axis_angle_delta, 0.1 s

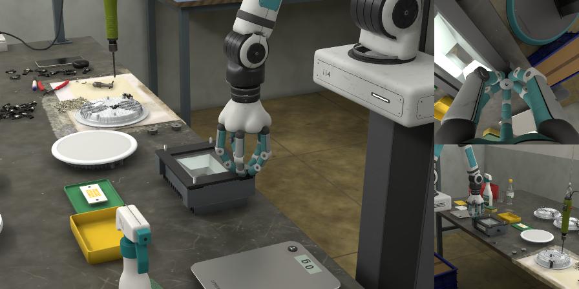R 404 7 88, 0 0 -100, 9 100 0, 21, tips 0 -19 146, 18 -5 146, 11 15 146, -11 15 146, -17 -5 146. Camera 1080 1187 716, -42 -82 -39, -89 46 0

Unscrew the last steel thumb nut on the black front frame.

position: 0.0 0.0 0.1; rotation: 0.00 0.00 1.00 25.8; gripper: 0.5; thumb: 0.0 0.8 -0.4; index: -1.2 0.2 -0.7; middle: -0.7 -1.1 -0.7; ring: 0.8 -0.8 -0.6; little: 1.0 0.5 -0.6
